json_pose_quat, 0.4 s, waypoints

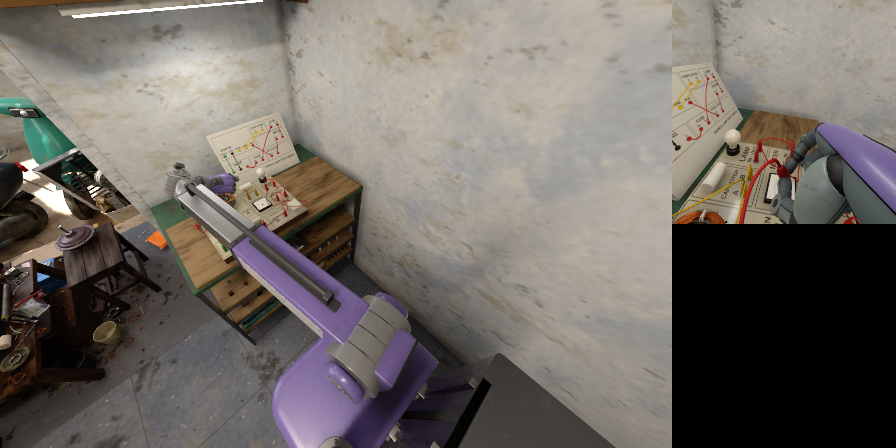R 835 -31 1070, 48 -21 -85, -21 -97 12, 0, tips 17 40 103, 19 61 104, 7 32 69, -8 28 64, -17 31 56. Base. Head -42 50. Camera 14 120 1673, 48 -43 -76, -67 -74 0
{"arm": {"position": [0.835, -0.031, 1.070], "rotation": [0.086, 0.959, -0.089, 0.256], "gripper": 0.000, "thumb": [0.017, 0.040, 0.103], "index": [0.019, 0.061, 0.104], "middle": [0.007, 0.032, 0.069], "ring": [-0.008, 0.028, 0.064], "little": [-0.017, 0.031, 0.056]}, "base": [0.000, 0.000, 0.000], "head": [-0.734, 0.866]}

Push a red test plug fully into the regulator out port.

{"arm": {"position": [0.810, -0.030, 1.000], "rotation": [0.070, 0.886, -0.281, 0.363], "thumb": [0.019, 0.052, 0.096], "index": [0.021, 0.050, 0.098], "ring": [-0.008, 0.029, 0.062], "little": [-0.016, 0.031, 0.057]}}
